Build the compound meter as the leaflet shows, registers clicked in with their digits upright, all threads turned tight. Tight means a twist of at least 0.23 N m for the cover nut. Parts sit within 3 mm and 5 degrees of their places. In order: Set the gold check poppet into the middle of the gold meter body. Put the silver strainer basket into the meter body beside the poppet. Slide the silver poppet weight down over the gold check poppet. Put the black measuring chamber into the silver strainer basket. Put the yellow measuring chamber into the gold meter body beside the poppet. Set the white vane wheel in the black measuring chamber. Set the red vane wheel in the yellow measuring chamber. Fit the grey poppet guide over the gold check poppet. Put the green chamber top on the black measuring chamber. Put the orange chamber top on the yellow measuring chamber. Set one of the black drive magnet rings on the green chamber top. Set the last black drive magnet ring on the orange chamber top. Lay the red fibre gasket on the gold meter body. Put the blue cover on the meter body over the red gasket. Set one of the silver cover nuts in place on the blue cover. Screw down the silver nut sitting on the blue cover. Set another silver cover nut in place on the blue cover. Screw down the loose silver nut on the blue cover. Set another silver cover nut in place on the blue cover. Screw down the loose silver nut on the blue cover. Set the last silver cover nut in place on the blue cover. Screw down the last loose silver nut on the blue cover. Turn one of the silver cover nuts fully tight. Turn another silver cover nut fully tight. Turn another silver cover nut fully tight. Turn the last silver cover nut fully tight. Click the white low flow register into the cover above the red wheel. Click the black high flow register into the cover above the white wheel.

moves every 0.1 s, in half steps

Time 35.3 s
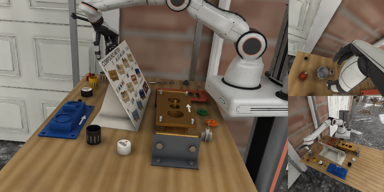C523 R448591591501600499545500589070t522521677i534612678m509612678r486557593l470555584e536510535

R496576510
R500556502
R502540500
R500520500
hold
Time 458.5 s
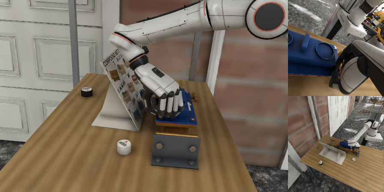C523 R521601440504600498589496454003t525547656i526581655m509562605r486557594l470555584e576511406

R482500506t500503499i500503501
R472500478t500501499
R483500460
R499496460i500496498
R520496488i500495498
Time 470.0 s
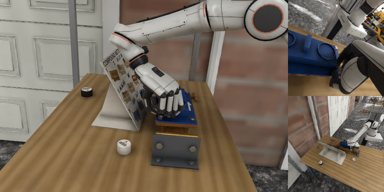C523 R521601441504600498589496454004t524548655i525585657m509562605r486557594l470555584e576512407

R472500484t501501499
R480500464
R491498452
R514498478i500495498
R530496512
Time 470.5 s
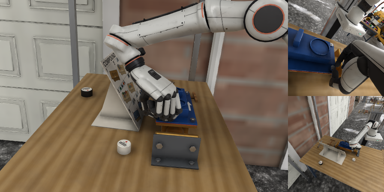C523 R520601436504600499589496454004t524548655i525585657m509562605r486557594l470555584e574512404

R526496534
R511500540i500499500
R488502516i500500501
R472500484t500501500i500500501
R480498462i500500499
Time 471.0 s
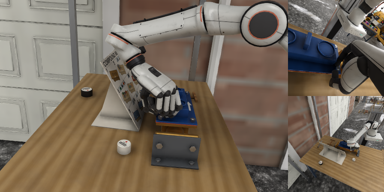C523 R519601440505600498588495454005t525549654i525589659m509562606r486557594l470555584e574515407

R491498452i500496498
R514498480i500495498
R532496512
R526496534i500499500
R510500538
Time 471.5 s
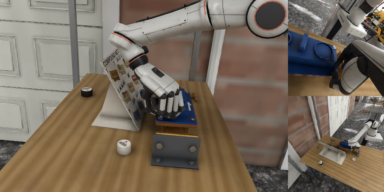C523 R521601439504600499589496454006t523546655i525585657m509562605r486557594l470555584e576510406

R488502516t502504499
R472500486t501501500
R480500464
R491500450t500499500
R512498476
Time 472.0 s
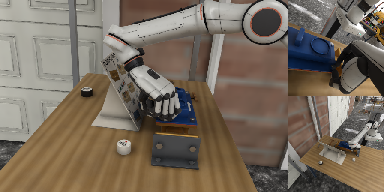C523 R518602435504600498589495454003t525549655i525585657m509562605r486557594l470555584e574514405

R530496512
R526494536
R510498540
R488502516t501504499
R472500484t500501500
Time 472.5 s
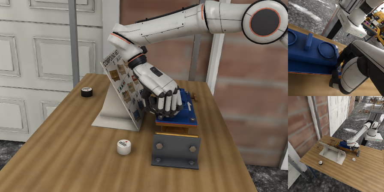C523 R520601442504600498588495454004t525549655i526586657m509562605r486557594l470555584e575514407

R480498464502504500500
R489498452500508502500
R512498478502510502500i500495498
R532498510500512500500
R528496532498512500500i500499500
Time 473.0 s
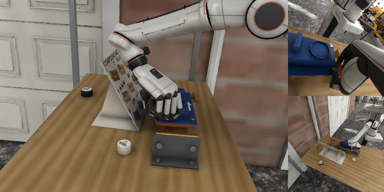C523 R520601437504600499585496447006t523546655i525585656m509562605r486557594l470555584e576510406

R514498538498512500500t502503499
R490504518500510500500
R470500490500510502500
R474498466500510500500
R481498452500512502500
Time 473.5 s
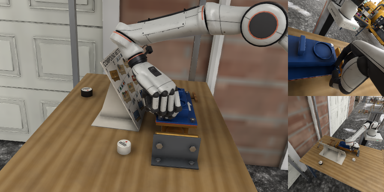C523 R518601439504600497578495438005t524549655i525588658m509562606r486557594l470555584e575516409

R502498466502512502500
R530498502500510500500
R534496528498512500500
R520498538500512500500
R494500520500512500500t503504499
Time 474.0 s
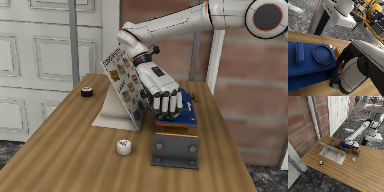C523 R522601442503600497572496430004t524548655i525585657m509562605r486557594l470555584e578511411

R470498494500510500500t501501500
R470500472500510500500
R479498460500510502500
R506498476502510502500t499500500i500494498
R532496500502512502500
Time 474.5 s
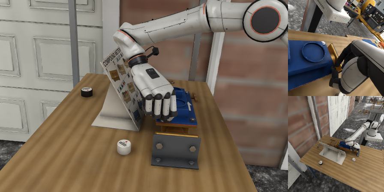C523 R518602436503600497564496424004t523548655i525585657m509562605r486557594l470555584e577513410

R536494524500512502500i500499500
R528498534498510500500t503503499
R518500524498506500500t503504499
R506498508t501501500
hold
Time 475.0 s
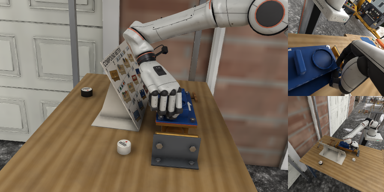C523 R523601442503600496560496420003t525549655i525585657m509562605r486557594l470555584e580510413

hold
R484498496502504500500
R466498492500508500500
R466500476500506500500
R468498462i500495498
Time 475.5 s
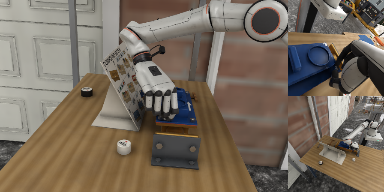C523 R519601441503600497557495418005t525549655i526590659m509562606r486557594l470555584e578514413

R474498466i500493497
Ri500498499
hold
hold
hold
hold
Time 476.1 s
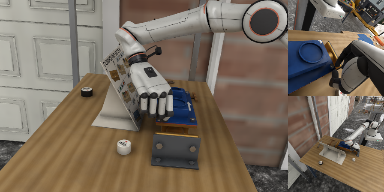C523 R515601437503600497557496418003t525549655i526584657m509562605r486557594l470555584e577514411

R502490498t500494500i499506500
R504484498500498500500t500493500i499507500
R508482498500488500500
R512486498500476500500
R510492496500470500500
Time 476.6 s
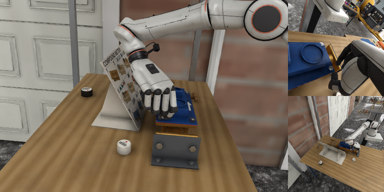C523 R517598437502600497566496425013t525542655i525591657m509562606r486557594l470555584e577512410

R506496496500468498500
R506498494500468498500
R506500494500468498500
R506498496502468498500
R506498496502470500500
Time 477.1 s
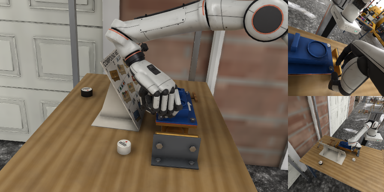C523 R518598436504600498584496446013t525542655i525591657m509562606r486557594l470555584e575512406

R506498496500470500500
R506498496500470498500
R506500496502468498500
R506500496502468500500
R506496498500470500500
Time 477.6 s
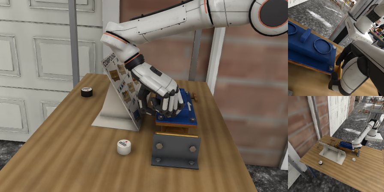C523 R519598435504600499597496476013t525542655i525591657m509562606r486557594l470555584e575508400

R506496498500472500500
R506498500502482500500
R504498498
R502498498500500498500
hold
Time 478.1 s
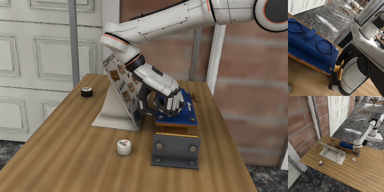C523 R519598435505600500599495487013t525542655i525591657m509562606r486557594l470555584e575505398

hold
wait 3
R504498500
hold
R502498500
hold
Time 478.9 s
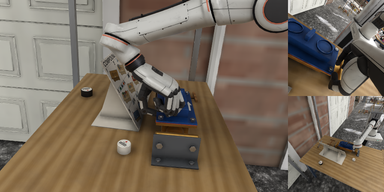C523 R519598435505600500599495487013t525542655i525591657m509562606r486557594l470555584e575506398

hold
R502498502
R502500506
R504500510
R504500510
R502500510
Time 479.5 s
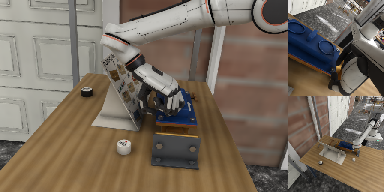C523 R520598437505600500599495487013t525542655i525591657m509562606r486557594l470555584e575506399

R502502508
R502504504
R502506502
R502508500
R504508498
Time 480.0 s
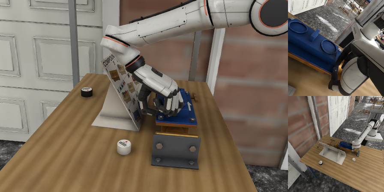C523 R520600439505600500599495487013t525542655i525591657m509562606r486557594l470555584e574508400

R504508498
R502508500
R502508500
R502506498
R502498498
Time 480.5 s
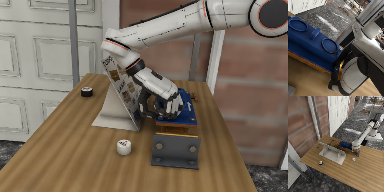C523 R520602439505600500599495487013t525542655i525591656m509562606r486557594l470555584e574509400

hold
hold
R502498500
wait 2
R502496498500500498500
R500494496500498494500
hold
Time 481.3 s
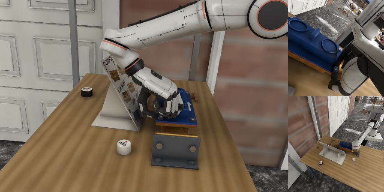C523 R520602439506600500599494487013t525542655i525591657m509562606r486557594l470555584e573510400

hold
hold
Rt500505500i500497500
Rt500507500i501495500
hold
Ri501495500
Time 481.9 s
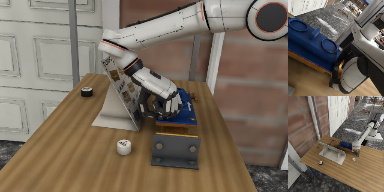C523 R520602438508600500599492488005t525548655i525587657m509562605r486557594l470555584e573510400

Ri500495500
Rt500501500i500495500
Rt500502500i499500500
Rt500503499i500501499
Rt500504500
Rt500504500
Rt500502498i500496498m500500499
Ri500495498m500500498r500500498l500500499
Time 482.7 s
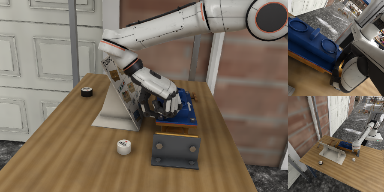C523 R519601438507600500599493488000t525552655i525585656m509562605r486557594l470555584e573510400

Rt500502498m500500497r500500497l500500498
Rm500500497r500500497l500501497
Rr500500497
Rm500500498
hold
Rt500503498
hold
R502498500500502500500
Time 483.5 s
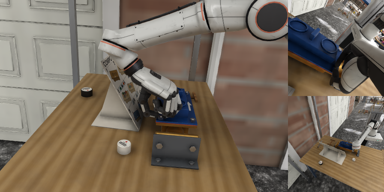C523 R520601438507600500599493488000t524552654i525584656m509562601r486557590l470556581e573510400

hold
Rt501504499i501496499
R502498500500502500500t501505498m500500499l501500499
Ri501495498r500501499
Rt501506497i501494497
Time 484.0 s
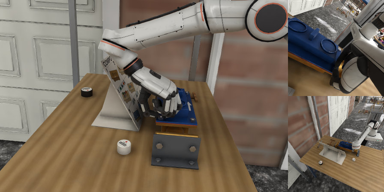C523 R520601438508600499599492486000t524552654i526584656m509562600r486558589l470556580e573511400

Rt501507497i501493497m500500499
R502498500500502500500t501508497
Ri501492497r499500499l500500499
Rt501509496i501491496m500500499
hold
R502500498500502500500t502510495i502490495
hold
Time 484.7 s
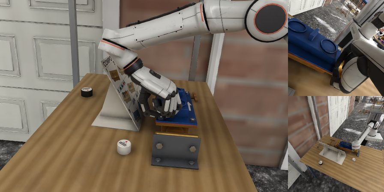C523 R520601438508600499599492485000t524552654i525584657m509562599r486558588l470557580e573511400

Rt502511495i502489495m500500499r500501499
R502500500500502502500t502512494i502488494l501500499
hold
Rt503513494i502487494m500500499r500500499
hold
